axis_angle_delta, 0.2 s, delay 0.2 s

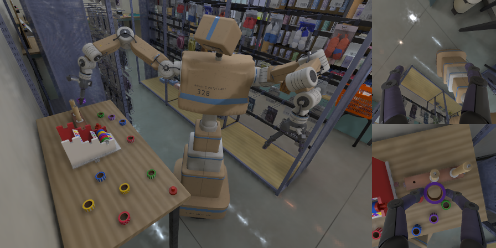R 120 -797 177, 17 -33 -93, -89 -45 0, 39, tips 0 -26 146, 0 29 146. L 453 280 235, 0 0 -100, 0 -100 0, 126, tips 0 75 146, 0 -74 147. Base. Camera 1060 -108 772, -80 -4 -60, -8 100 5

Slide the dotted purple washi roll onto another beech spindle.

right position: -3.5 -7.9 0.5; rotation: -0.03 0.00 -1.00 16.4; gripper: 2.4; thumb: 0.0 1.1 -0.3; index: 0.0 -1.7 -0.4
left position: 0.0 0.0 0.0
base: 0.0 0.0 0.0
